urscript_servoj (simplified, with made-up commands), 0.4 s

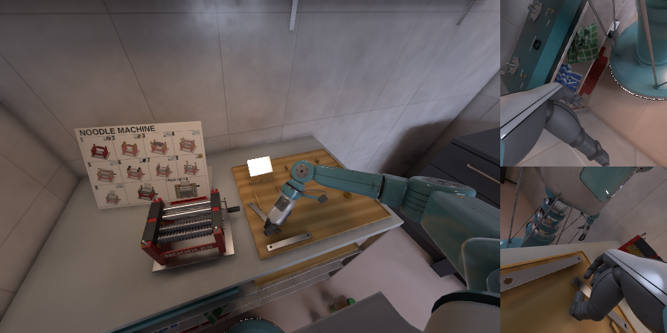R joints 55 51 -70 96 106 -69 -84, 380 -185 812, -4 8 -100, -42 91 9, 17, tips 17 24 107, 17 69 108, 6 44 73. L joints -55 20 0 110 0 -35 1, 25 337 610, -38 27 -89, -88 21 43, 96, tips 15 12 123, 21 -106 124, 4 -106 125. Torso joints 300. Base. Head -17 43. Camera 150 -25 1360, 69 -22 -69, -30 -95 0
right: servoj([0.9645, 0.8867, -1.2270, 1.6801, 1.8415, -1.2041, -1.4583])
right: rq_move(209)
right: set_thumb([0.017, 0.024, 0.107])
right: set_index([0.017, 0.069, 0.108])
right: set_middle([0.006, 0.044, 0.073])
left: servoj([-0.9575, 0.3549, -0.0057, 1.9179, -0.0053, -0.6141, 0.0153])
left: rq_move(0)
left: set_thumb([0.015, 0.012, 0.123])
left: set_index([0.021, -0.106, 0.124])
left: set_middle([0.004, -0.106, 0.125])
set_torso([0.300])
set_base([0.000, 0.000, 0.0000])
set_head([-0.3022, 0.7592])

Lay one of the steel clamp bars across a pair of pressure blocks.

right: servoj([1.0452, 0.8111, -1.2287, 1.6304, 1.7989, -1.2591, -1.3840])
right: set_middle([0.006, 0.044, 0.074])
